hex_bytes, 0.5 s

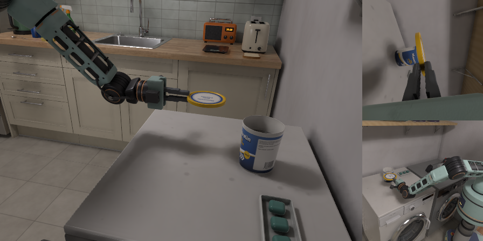R 43 264 692, 97 0 -22, 0 -100 0, 8. Camera 415, 2 44 90, 100 -4 0

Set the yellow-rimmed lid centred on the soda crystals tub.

5E9854C94800800800FF7
